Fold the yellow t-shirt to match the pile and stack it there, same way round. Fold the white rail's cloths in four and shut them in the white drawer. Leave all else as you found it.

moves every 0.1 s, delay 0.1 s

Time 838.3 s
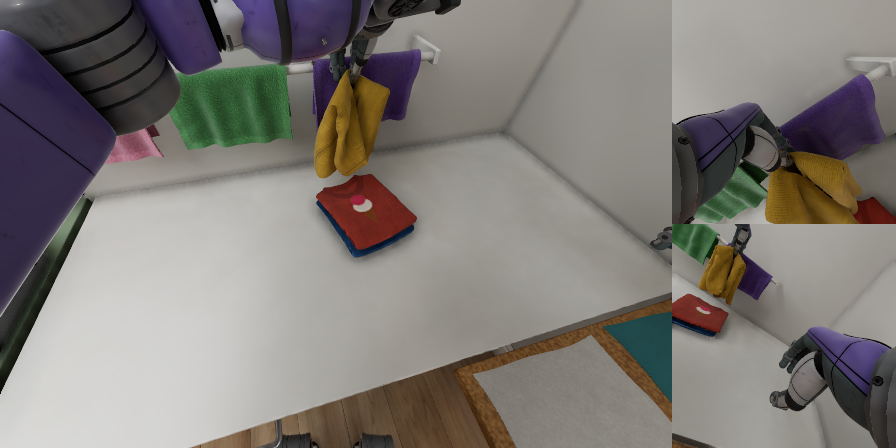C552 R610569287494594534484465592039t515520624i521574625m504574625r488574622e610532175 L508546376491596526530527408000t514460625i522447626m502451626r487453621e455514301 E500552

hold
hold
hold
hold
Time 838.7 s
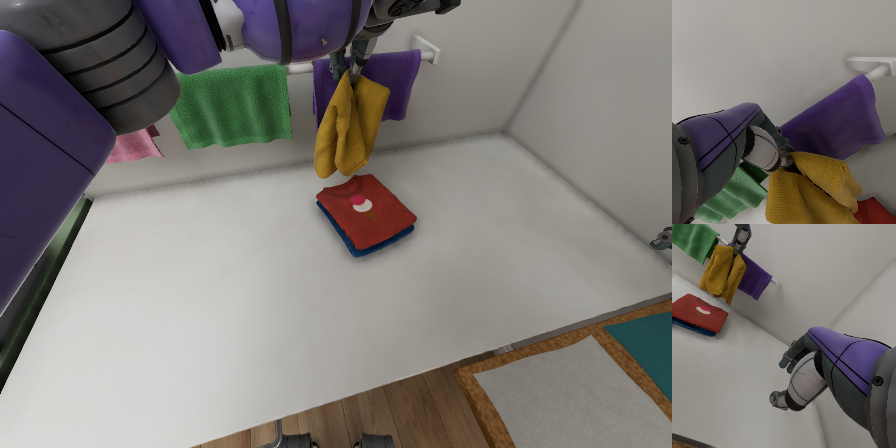C552 R610569287494594534484465592039t515520624i521574625m504574625r488574622e610532175 L508546376491596526530527408000t514460625i522447626m502451626r487453621e455514301 E500552

hold
hold
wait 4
L500504500
L500508500500499499500
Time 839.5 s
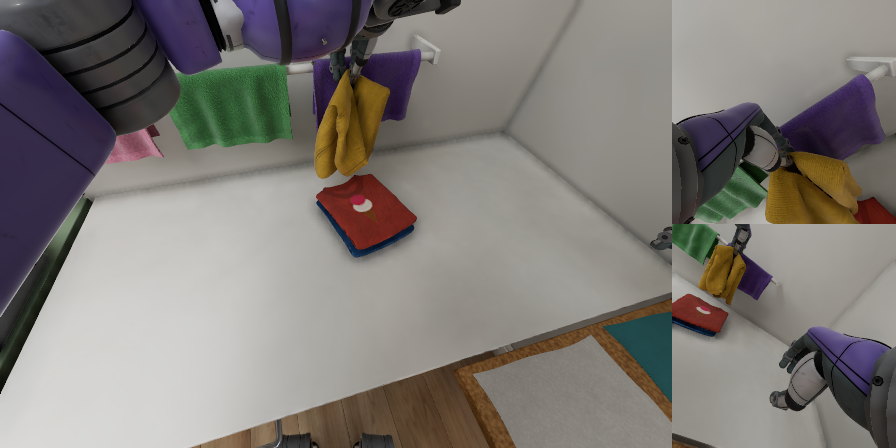C552 R610569287494594534484465592039t515520624i521574625m504574625r488574622e610532175 L508547376491596526530527408000t514460625i522447626m502451626r487453621e455515301 E500552

L500511499
L501511499500498500500
L501511499
L502511498501498500500
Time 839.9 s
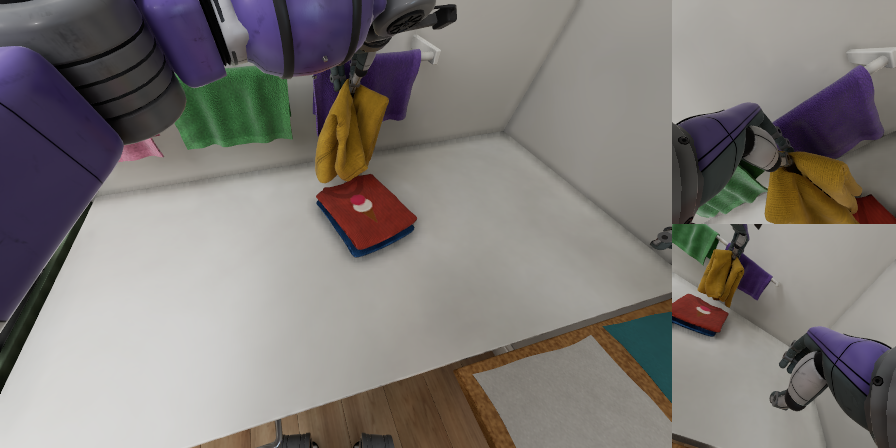C552 R610569287494594534484465592039t515520624i521574625m504574625r488574622e610532175 L508552375491596526532527409000t514460625i522447626m502451626r487453621e455517301 E500552

L501512497501498500500
L502512497500498500500
L503511495499498499500
L504511493499498499500
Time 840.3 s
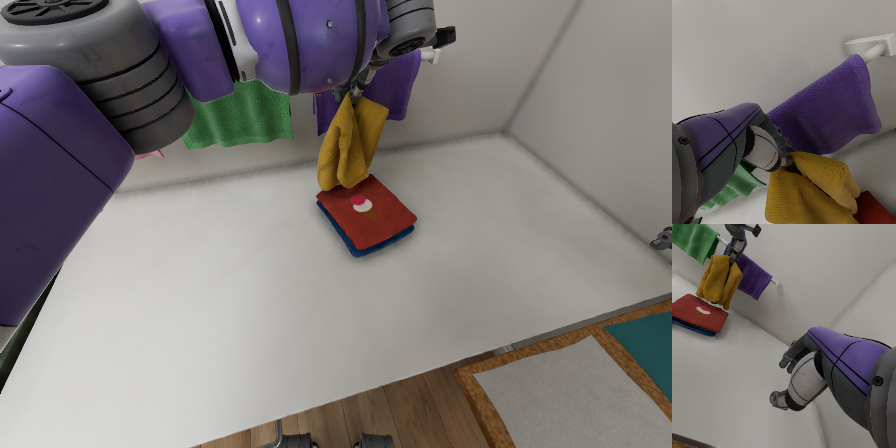C552 R610569287494594534484465592039t515520624i521574625m504574625r488574622e610532175 L509557374491596525535527410000t514460625i522447626m502451626r487453621e456520302 E500552

L505511491499498500500
L507510489499498500500
L508510486498498500500
L509511485498498499500e505502500
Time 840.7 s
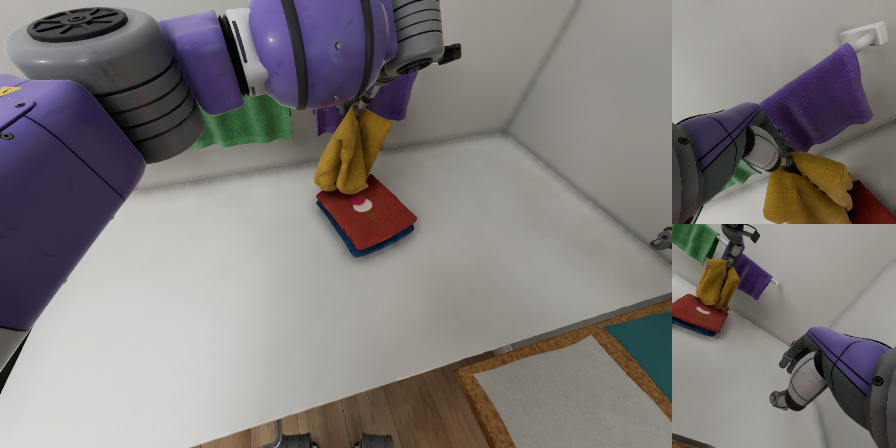C552 R610569287494594534484465592039t515520624i521574625m504574625r488574622e610532175 L512561369490597524537525411000t514460625i522447626m502451626r487453621e457523302 E500552

L508512486499498499500
L508512487499498500500
L508512487499498500500
L508512487499498500500
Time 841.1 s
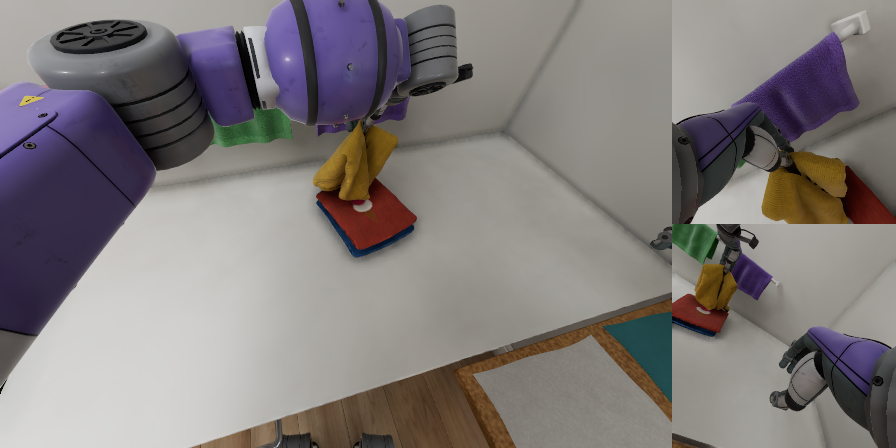C552 R610569287494594534484465592039t515520624i521574625m504574625r488574622e610532175 L516567362491597522540524412000t514460625i522447626m502451626r487453621e459524302 E500552

L508513487499498499500
L508513487499498499500
L507513487499498500500
L508513486498498500500
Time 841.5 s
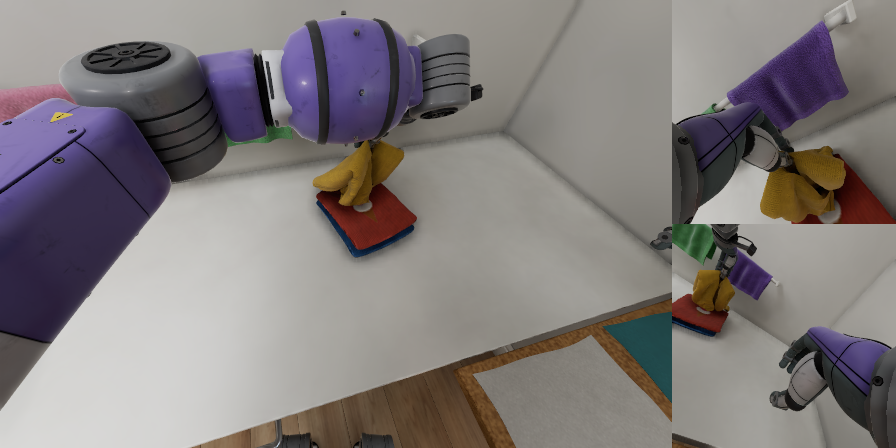C552 R610569287494594534484465592039t515520624i521574625m504574625r488574622e610532175 L518572357491597520543523413000t514460625i522447626m502451626r487453621e462528301 E500552

L508514486
L508514487499498499500
L507515488e506506499
L507514488499498500500
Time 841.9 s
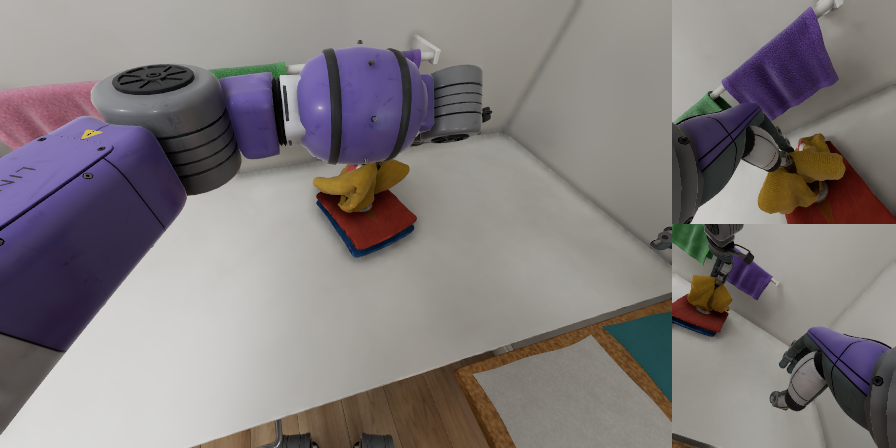C552 R610569287494594534484465592039t515520624i521574625m504574625r488574622e610532175 L522578352491598519545521413000t514460625i522447626m502451626r487453621e464531301 E500552

L507514488
L507514488499499499500
L507515488499499499500
L506514489
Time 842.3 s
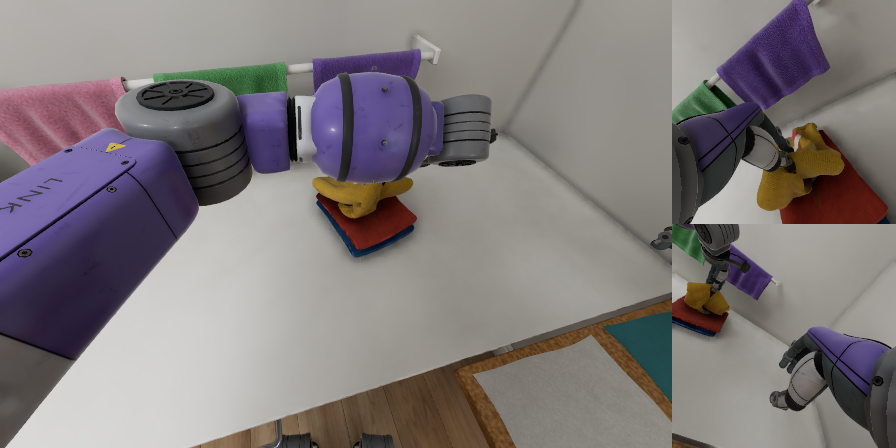C552 R610568287494594534484465592039t515520624i521574625m504574625r488574622e610532175 L525584347491598517547519414000t514460625i522447626m502451626r487453621e467535300 E500552

L506515490499499500500
L506514491499499499500
L506514491499499499500
L505514491499499500500
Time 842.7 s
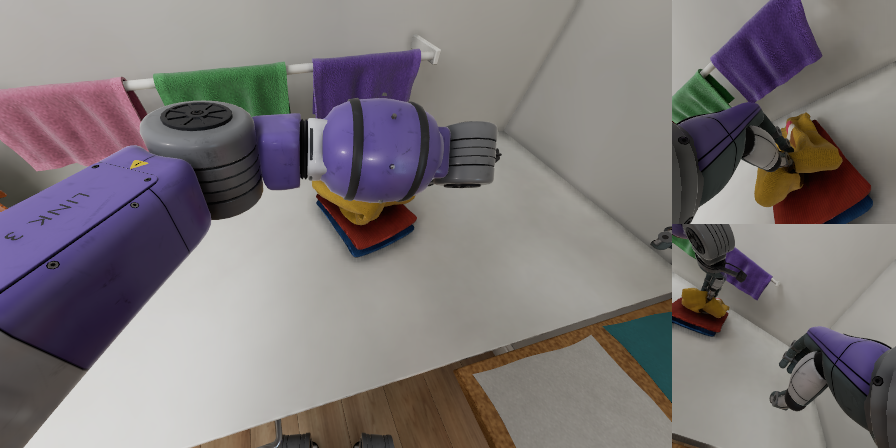C552 R610568287494594534484465592039t515520624i521574625m504574625r488574622e610532175 L527590342492598516548518414000t514460625i522447626m502451626r487453621e469539299 E500552

L504513492499499500500e505505498
L504513493
L504513494499500499500
L504513494e502512497
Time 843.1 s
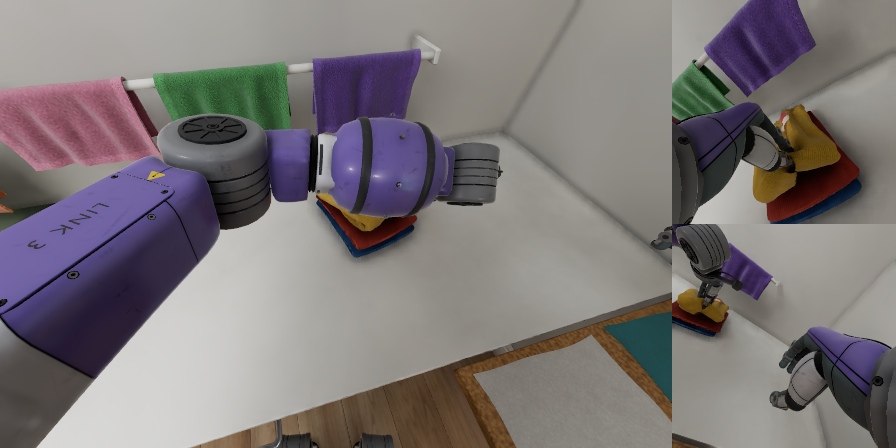C552 R610568287494594534484465592039t515520624i521574625m504574625r488574622e610532175 L529596339492599515549517414000t514460625i522447626m502451626r487453621e471542298 E500552

L503511494499500499500e502514497
L503511494e502513497
L503510495499500499500e502510497
L503510496
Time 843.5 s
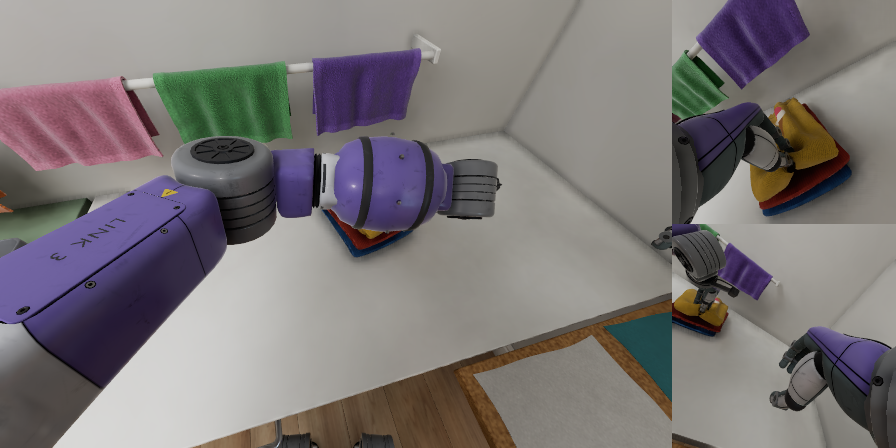C552 R610568287494594534484465592039t515520624i521574625m504574625r488574622e610532175 L530601337493599513549515414000t514460625i522447626m502451626r487453621e472547297 E500552

L502509497499500500500
L502509497
hold
hold
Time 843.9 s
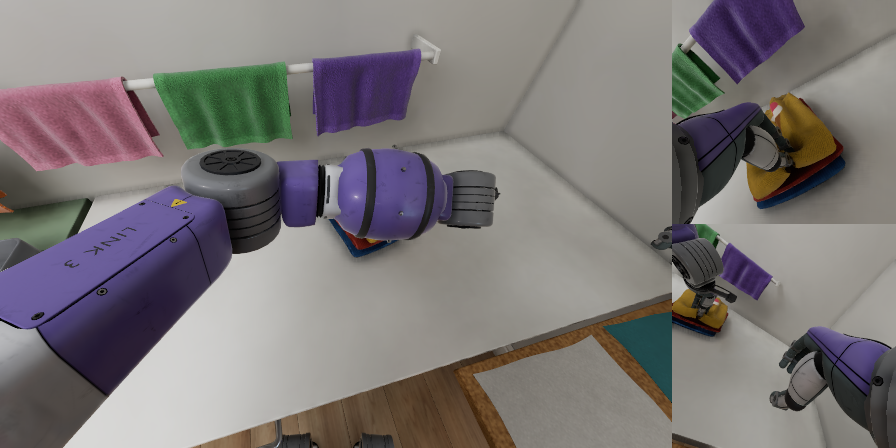C552 R610568287494594534484465592039t515520624i521574625m504574625r488574622e610532175 L531604336493599512549514414000t514460625i522447626m502451626r487453621e473549296 E500552

hold
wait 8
L501500498t506460478
L501500497t504473487i498516493m503505496r499495501
L502500496t502500497i499495499m501488500r499481502
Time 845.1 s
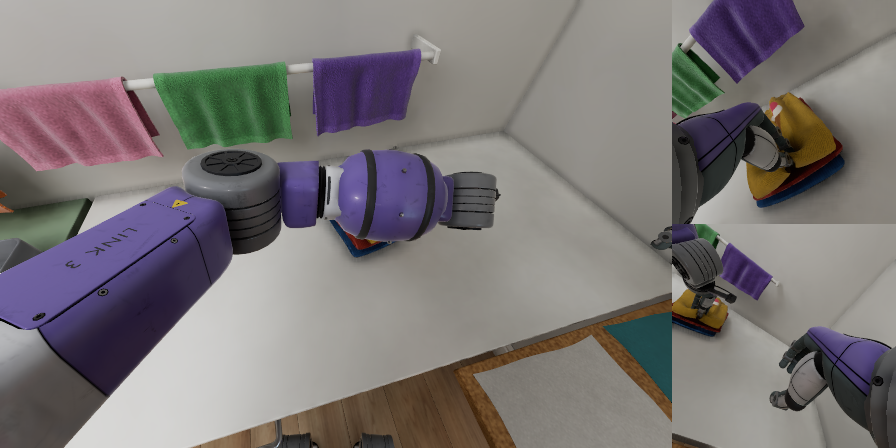C552 R610568287494594534484465592039t515520624i521574625m504574625r488574622e610532175 L531604335493599512549514414000t515460625i523448626m502451626r487452622e473549296 E500552

L502499496t500520500i498480499m501480500r500471502
L502499496t500524500i496477499m501477500r500477500
L502499496t500522500i498481499m501482499r502488498
L502499496t500508500i499493500m501492500r501496498
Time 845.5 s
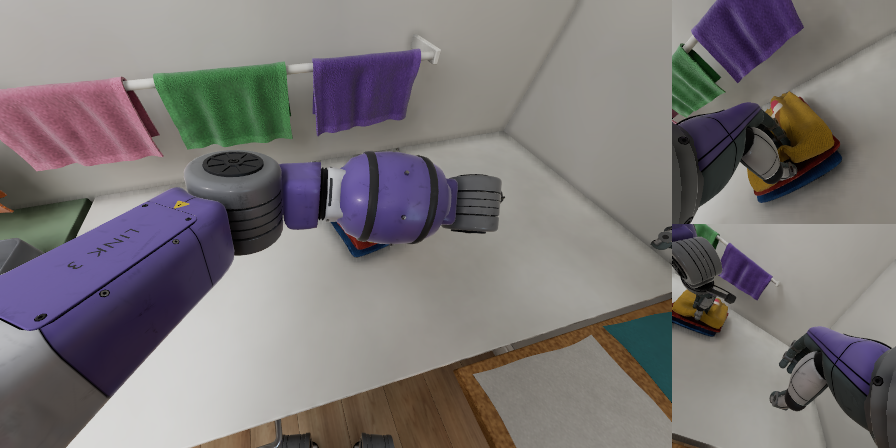C552 R610568287494594534484465592039t515520624i521574625m504574625r488574622e610532175 L532603333493599512549514414040t515481624i521426625m504426625r487425622e474549296 E500552

L502499496t500501500m500498500r500499499
L502499496
L502498496499500500500i500501500
L503495495
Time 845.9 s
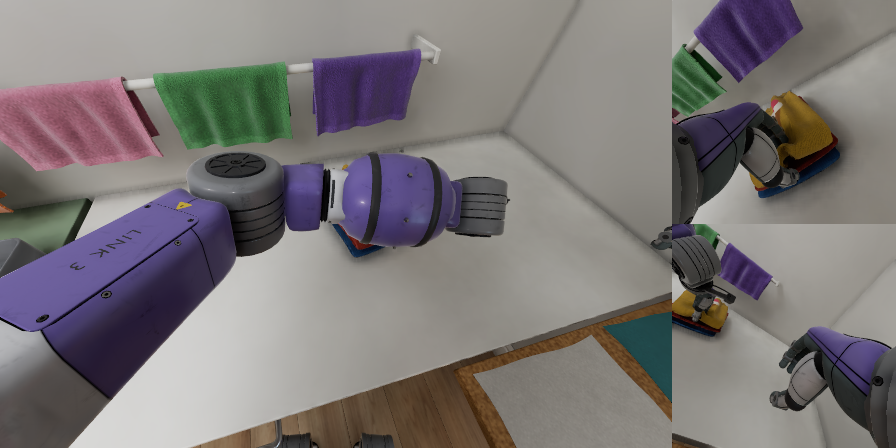C552 R610568287494594534484465592039t515520624i521574625m504574625r488574622e610532175 L533603332493599512549514414043t515482624i521424626m504424625r487424621e474549295 E500552

L504490493
L504486493
L503485494500501500500
L499483496500503500500
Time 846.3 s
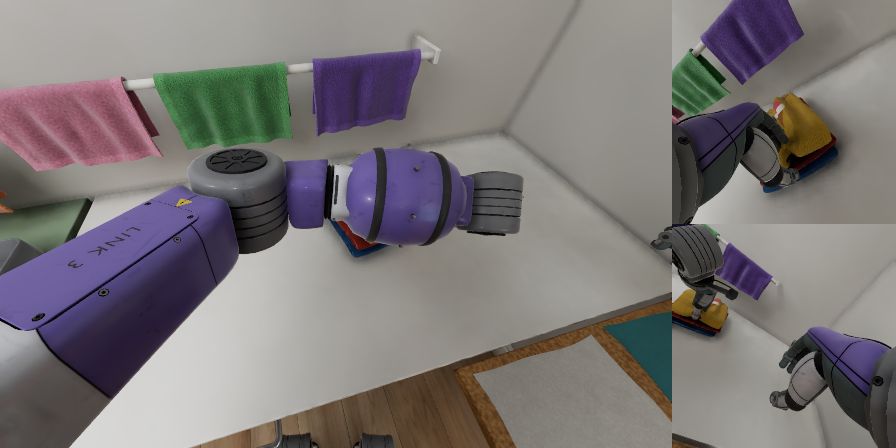C552 R610568287494594534484465592039t515520624i521574625m504574625r488574622e610532175 L535597329493599512549513414043t515482624i521425625m504424625r487424621e475547296 E500552

L493481499500505500500e487487507
L487479500500507500500
L482478500500508500500
L478481500500508500500
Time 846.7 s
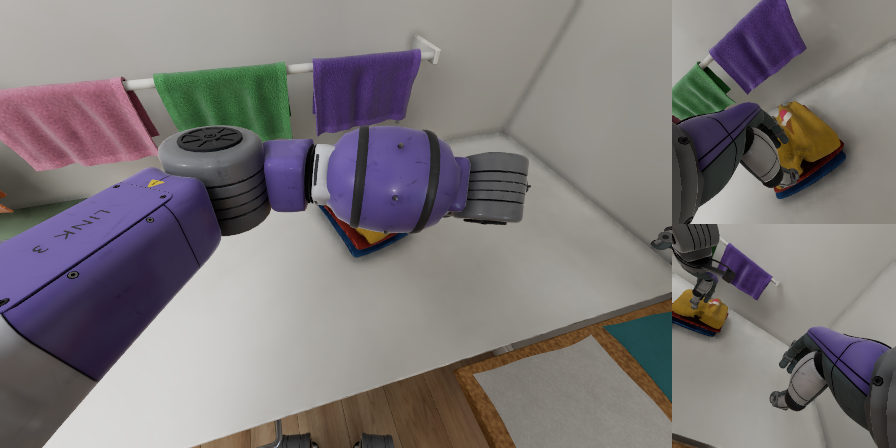C552 R610568287494594534484465592039t515520624i521574625m504574625r488574622e610532175 L530589328495599513540514410043t515482624i521425625m504424625r487424621e467542299 E500552

L476485500500508500500e468484507
L475489500500509500500e466477507
L475492500499510500500
L475494501499510500500
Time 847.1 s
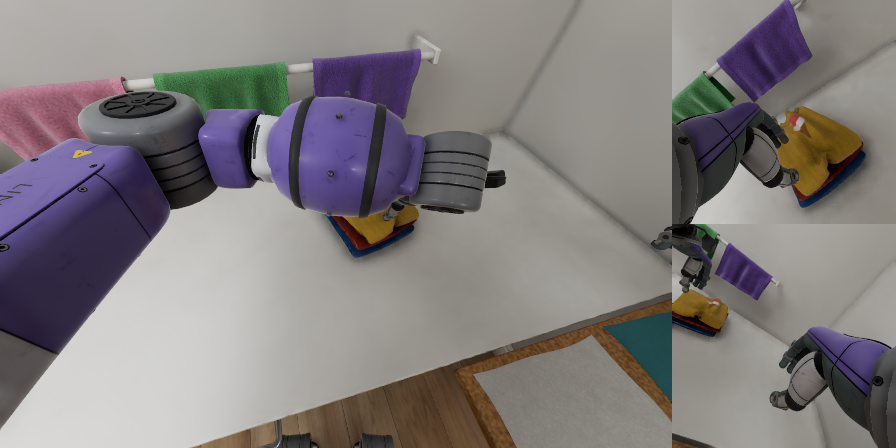C552 R610568287494594534484465592039t515520624i521574625m504574625r488574622e610532175 L519583328497599513528514405043t515482624i521425625m504424625r487424621e453535302 E500552

L474494501500511500500
L474495501500511501500
L473496501500510501500e462492494
L471497501500510500500e460493491
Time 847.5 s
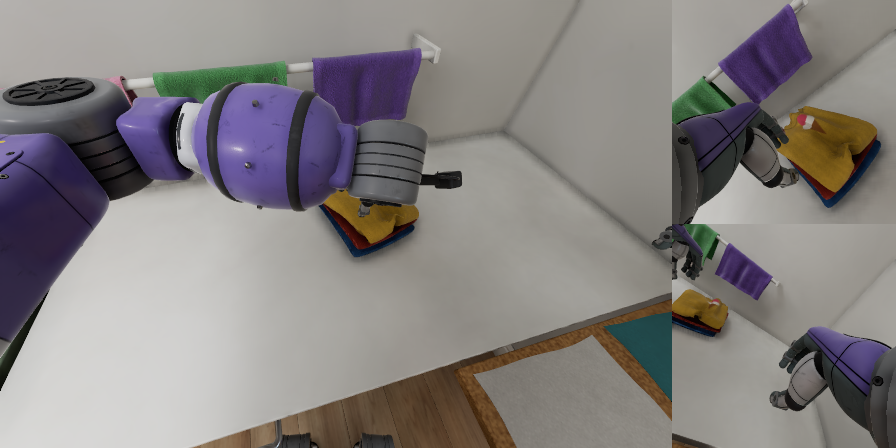C552 R610568287494594534484465592039t515520624i521574625m504574625r488574622e610532175 L508581329498599514512514402043t515482624i521425625m504424625r487424621e436532300 E500552

L471497501500510500500
L471498501499510500500
L473497501499509500500
L474498502500508500500
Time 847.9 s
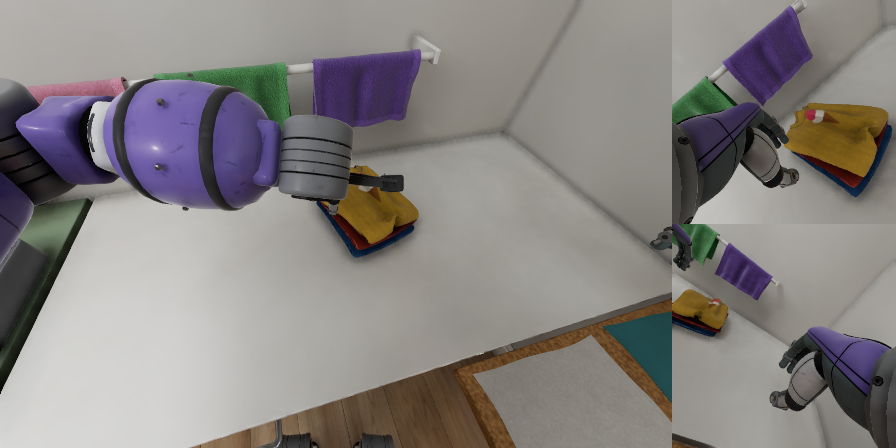C552 R610569287494594534484465592039t515520624i521574625m504574625r488574622e610532175 L496580329500599513498513401043t515482624i521425625m504424625r487424621e419531295 E500552

L475499502500508500500
L476500501500507500500
L478499501500506500500
L480500501500506500500
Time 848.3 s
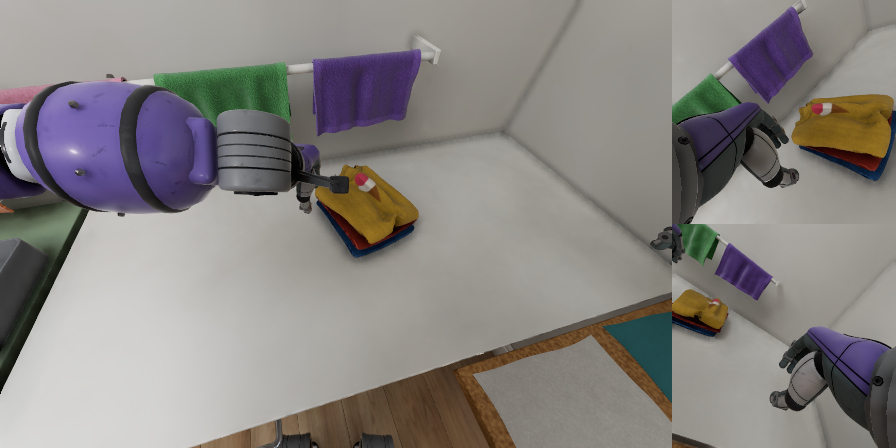C552 R610569287494594534484465592039t515520624i521574625m504574625r488574622e610532175 L485580330502599514486514402043t515482624i521425625m504424625r487424621e407531287 E500552

L484500501500505500500
L490500501500503500500
hold
hold
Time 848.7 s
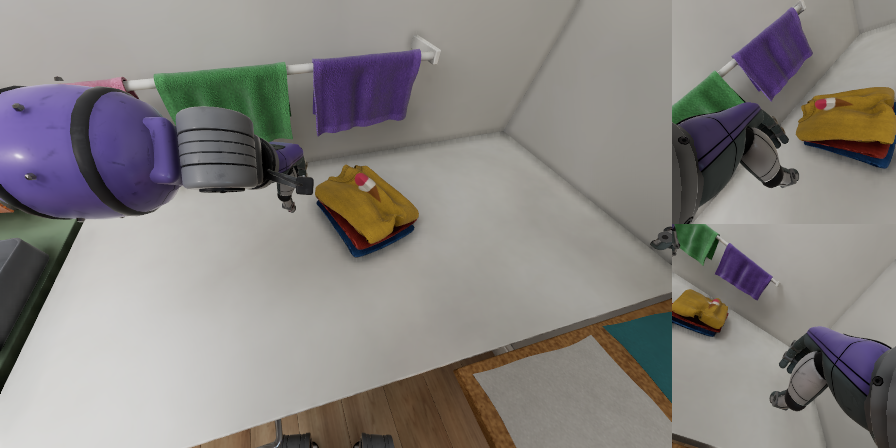C552 R610569287494594534484465592039t515520624i521574625m504574625r488574622e610532175 L481580330503599514482514403043t515482624i521425625m504424625r487424621e401531283 E500552

hold
hold
R501500503500501500500
R503500507500502499500
R505500512500503498500
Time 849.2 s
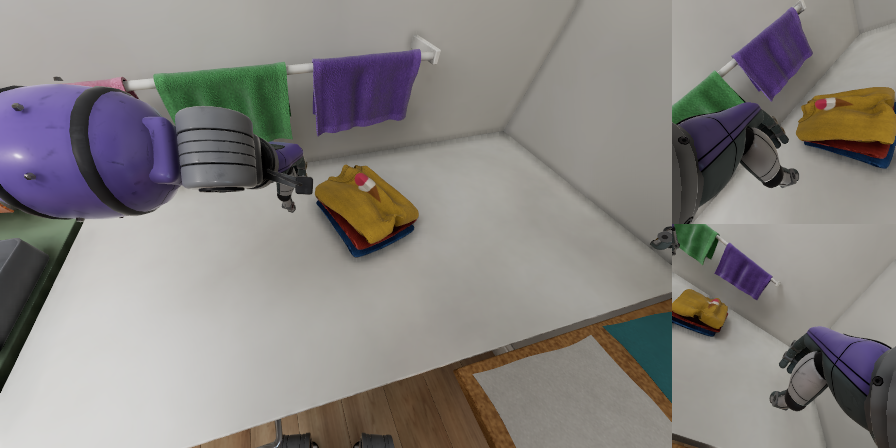C552 R611569288495594534485466593039t515520624i521574625m504574625r488574622e611531176 L481580330503599514482514403043t515482624i521425625m504424625r487424621e401531283 E500552

R505499517500505499500e511484516
R503499523501505499500e513479519
R499500529502504500500e515479525
R492501534504502501500e516481532
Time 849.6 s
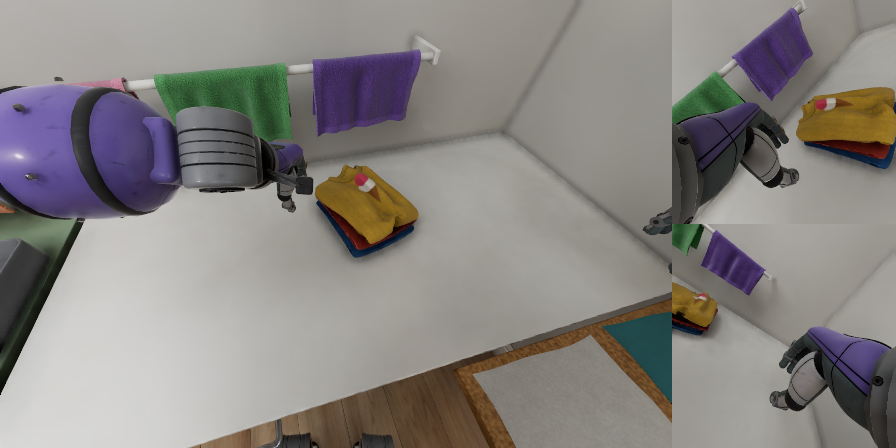C552 R612568296498594535490465593039t515520624i521574625m504574625r488574622e616524184 L481580330503599514482514403043t515482624i521425625m504424625r487424621e401531283 E500552

R485501538506499502500e516483536
R477502542508495503500e516487541
R468504543510491504500e515492546
R459506541510487505500e513499547
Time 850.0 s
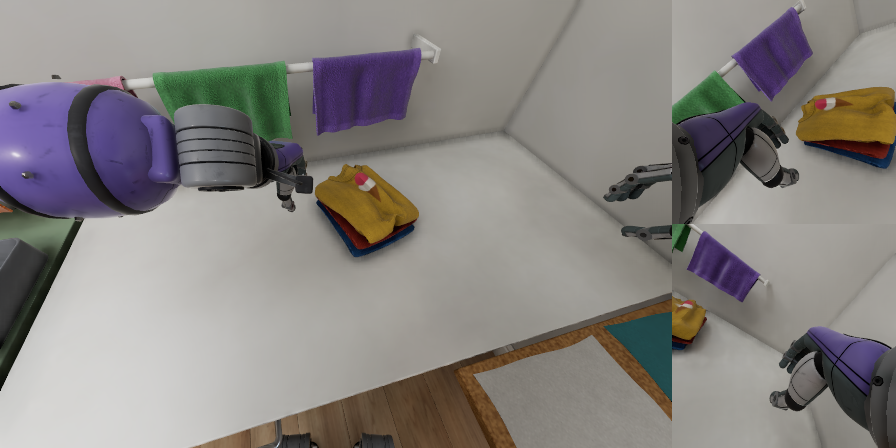C552 R605569313493590543488456589039t515520624i521574625m504574625r488574622e623518202 L481579330503599514482514403043t515482624i521425625m504424625r487424621e401531283 E500552

R458505537511483503500e510506545
R460504531511481500500
R459506526511480500500
R458510519509480501500
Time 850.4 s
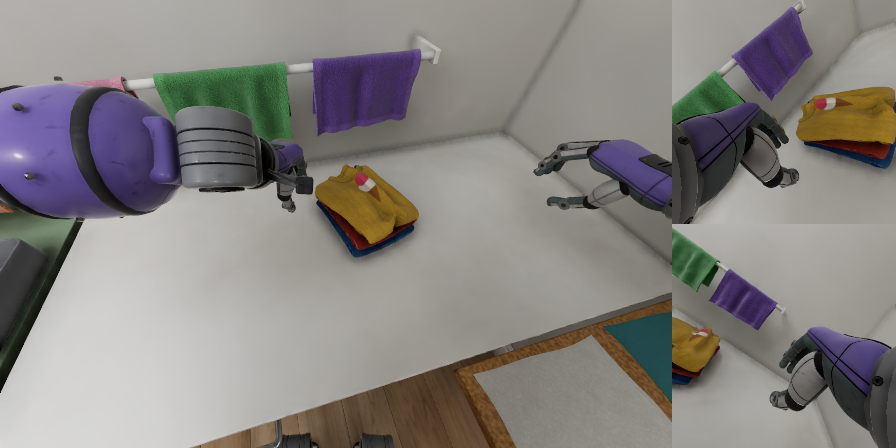C552 R586571328478582553468443576039t515520624i521574625m504574625r488574622e626522220 L481580330503599514482514403043t515482624i521425625m504424625r487424621e401531283 E500552

R459514512507480502500
R462518505504482502500
R465520501503483501500
R468522497501484501500
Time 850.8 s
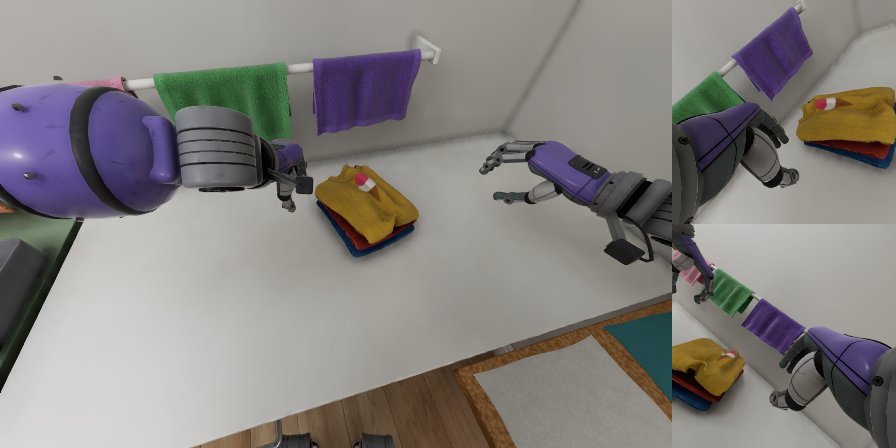C552 R566578332459576550449435557039t515520624i521574625m504574625r488574622e626532231 L481580330503599514482514403043t515482624i521425625m504424625r487424621e401531283 E500552

R474522495500486501500
R479521493499489501500
R484518493499491500500e496517507
R489514494499493500500e497515503
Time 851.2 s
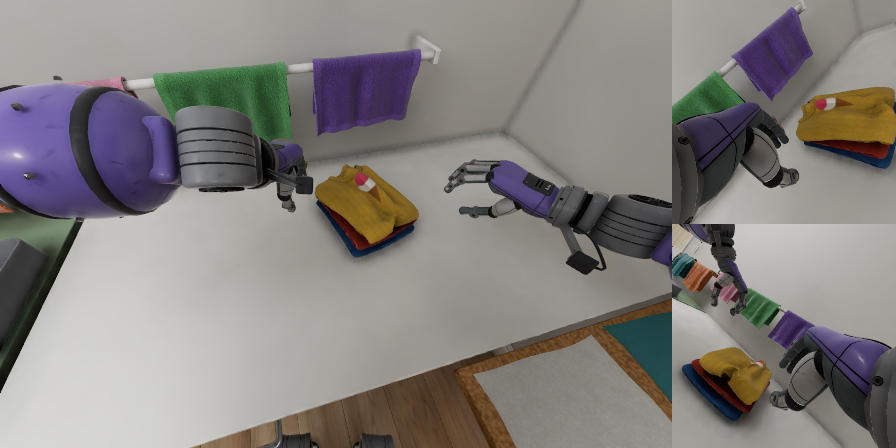C552 R557586330451576543442435549039t515520624i521574625m504574625r488574622e624541236 L481580330503599514482514403043t515482624i521425625m504424625r487424621e401531283 E500552

R493510496499496500500e498510502
R496504498499498500500e499504501
R499501499
hold
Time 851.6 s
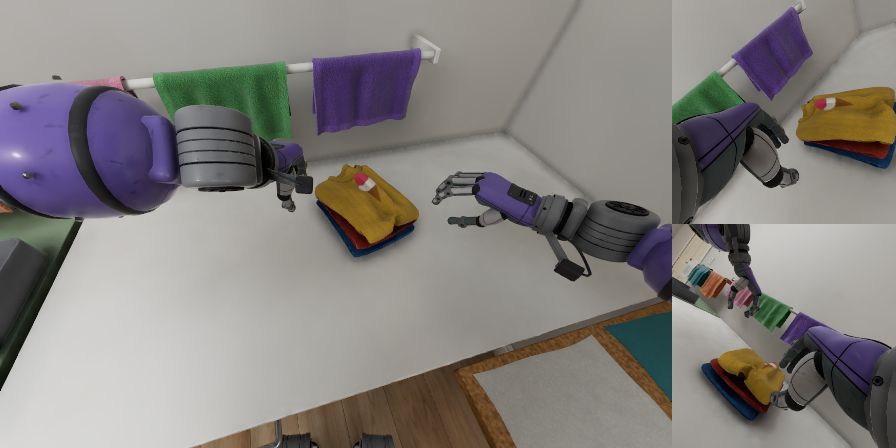C552 R554589328449577539439436546039t515520624i521574625m504574625r488574622e624544237 L481580330503599514482514403043t515482624i521425625m504424625r487424621e401531283 E500552

hold
hold
R499502501 L505502495502500500500
R498504502 L510504490504499499500
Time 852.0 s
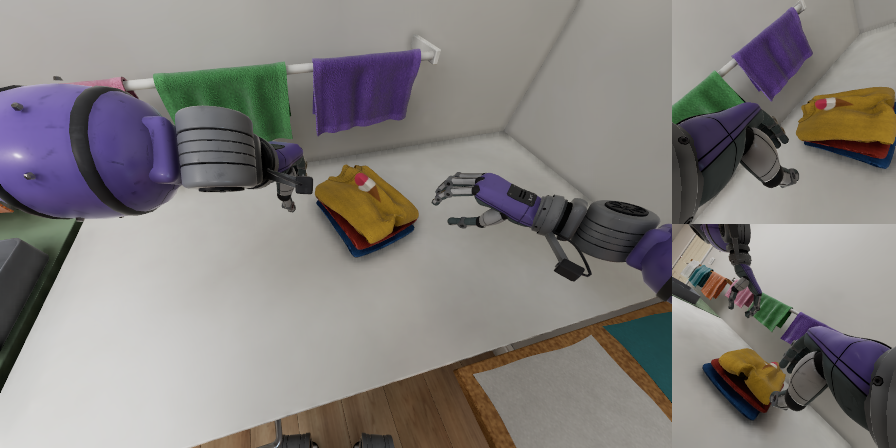C552 R554590328449577539439436546039t515520624i521574625m504574625r488574622e624544237 L483580329503599516483516403043t515482624i521425625m504424625r487424621e402531284 E500552

R497505503 L514506487505498499500
R496505503 L517507486507498499500
R496506503 L519508485508498499500
R496507503 L520509485508498499500
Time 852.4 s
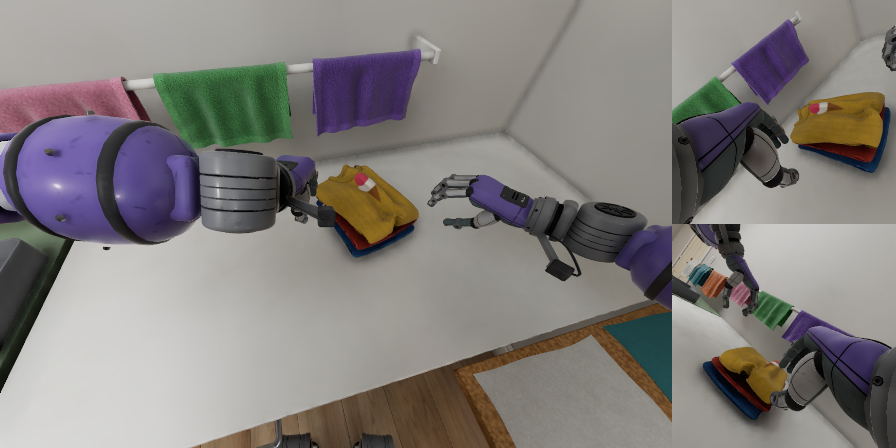C552 R553593329449577539439436546039t515520624i521574625m504574625r488574622e623546239 L490583323504597526486526404043t515482624i521425625m504424625r487424621e407536287 E500552

R495508503 L522510486509498499500e527516514
R495508504 L523511487510497499500e531516515
R495508504 L524513490510497499500
R495508504 L524514494509497499500
